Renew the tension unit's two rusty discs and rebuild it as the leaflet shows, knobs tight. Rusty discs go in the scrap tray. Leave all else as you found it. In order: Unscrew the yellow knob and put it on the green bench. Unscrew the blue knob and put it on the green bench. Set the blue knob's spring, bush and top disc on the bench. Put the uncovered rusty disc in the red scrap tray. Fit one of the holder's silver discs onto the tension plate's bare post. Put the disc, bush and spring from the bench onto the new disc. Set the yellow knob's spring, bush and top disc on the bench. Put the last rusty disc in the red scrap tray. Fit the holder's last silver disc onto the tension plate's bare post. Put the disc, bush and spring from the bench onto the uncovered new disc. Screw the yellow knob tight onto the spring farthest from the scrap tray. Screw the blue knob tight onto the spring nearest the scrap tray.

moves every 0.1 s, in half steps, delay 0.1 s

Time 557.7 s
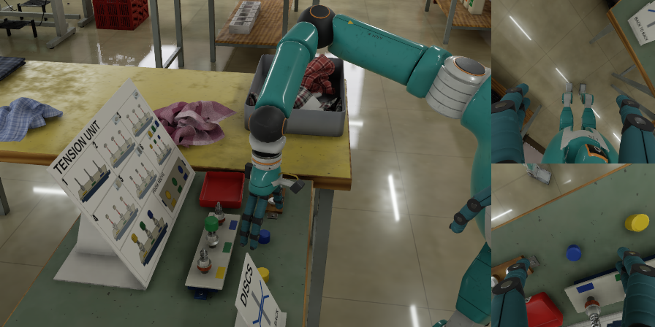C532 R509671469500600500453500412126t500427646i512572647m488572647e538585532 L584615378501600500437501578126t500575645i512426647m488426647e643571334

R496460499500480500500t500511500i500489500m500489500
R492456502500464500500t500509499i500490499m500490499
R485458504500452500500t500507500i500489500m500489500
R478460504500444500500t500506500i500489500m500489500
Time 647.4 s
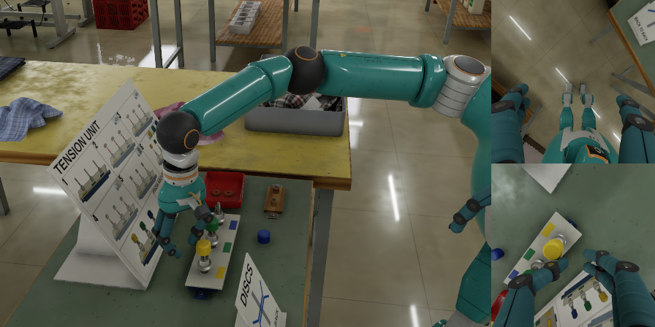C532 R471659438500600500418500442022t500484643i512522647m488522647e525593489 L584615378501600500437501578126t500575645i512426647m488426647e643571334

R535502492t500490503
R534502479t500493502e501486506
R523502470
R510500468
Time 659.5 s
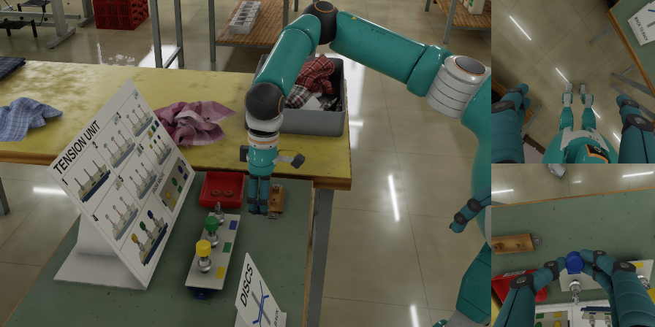C532 R504655470500600500497500400018t500483645i512518646m488518646e540584533 L584615378500600500437501578126t500575645i512426647m488426647e643571334

R418464514502406501500e485494473
R418484514503412499500
R437494510502430501500
R460500509500454500500
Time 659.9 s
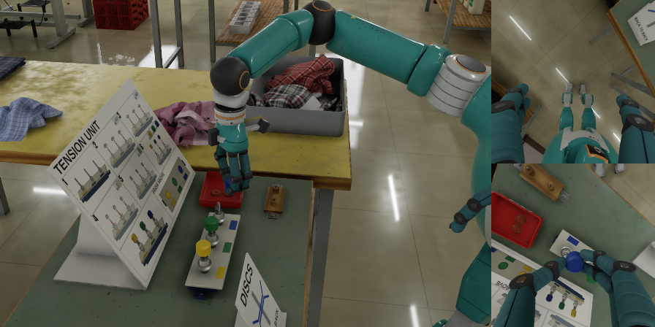C532 R487648473501600500560500420018t500483645i512518646m488518646e536583527 L584615378500600500437501578126t500575645i512426647m488426647e643571334

R481500504500478500500
hold
R500500500501500503500
hold
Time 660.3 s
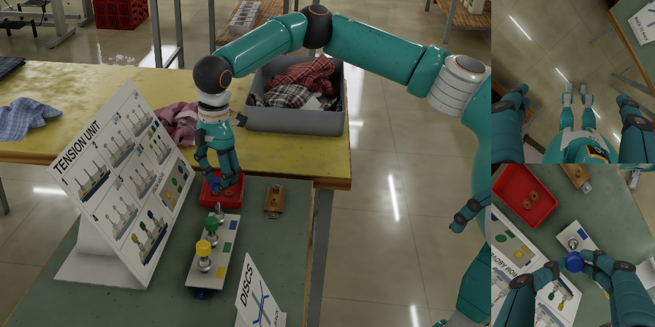C532 R484648473501600500571499430018t500483645i512518646m488518646e535584526 L584615378501600500437501578126t500575645i512426647m488426647e643571334

hold
hold
hold
R502510501
R502520504
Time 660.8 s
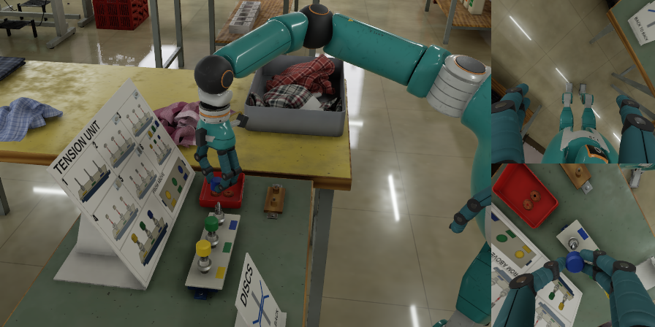C532 R484648473500600500571500430018t500483645i512518646m488518646e536584526 L584615378500600500437501578126t500575645i512426647m488426647e643571334

R502534504
R502544504
R502538501
R502524501
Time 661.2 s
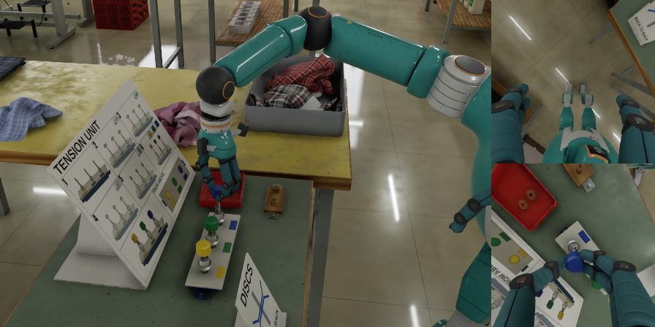C532 R484656474500600500571500430018t500483645i512518646m488518646e535586526 L584615378500600500437501578126t500575645i512426647m488426647e643571334

R502516501
R500512500
hold
hold
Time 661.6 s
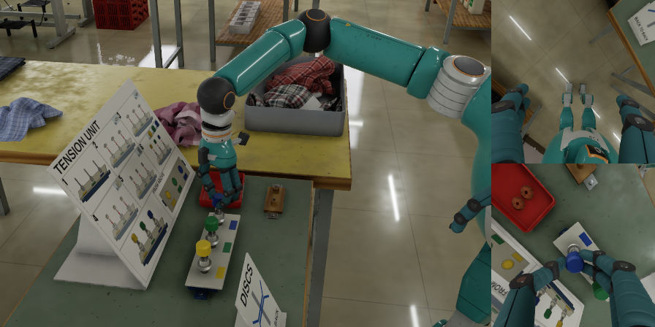C532 R484660474500600500571500430018t500483645i512517645m488517646e535586526 L584615378500600500437501578126t500575645i512426647m488426647e643571334

R502502501500522500500
R502504501500548500500
R502504501500572500500e499496497
R502502501500592500500
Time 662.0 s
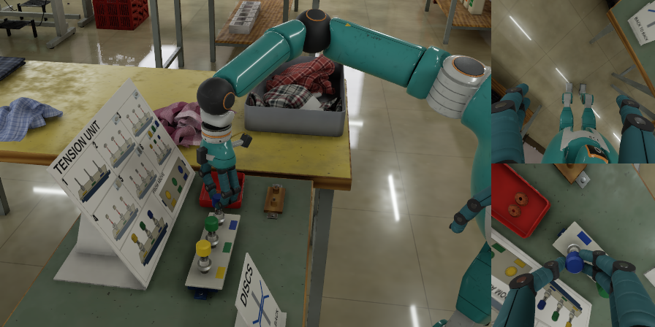C532 R484660474500600500552500415017t500483645i512516645m488517646e535586526 L584615378500600500437501578126t500575645i512426647m488426647e643571334

R502502501500598500500
R502502501500600500500
R500502500500598500500
R500500500500600500500e499492494
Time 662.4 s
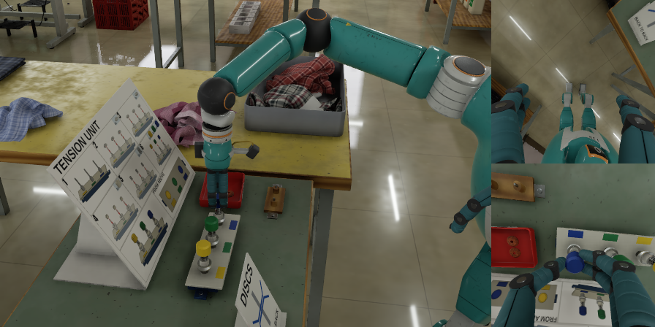C532 R485660474500600500481500402017t500483645i512517645m488517646e535586527 L584615378500600500437501578126t500575645i512426647m488426647e643571334

R500498500500600500500
R501496498500600500500
R500494500500598500500
R500494500500590500500
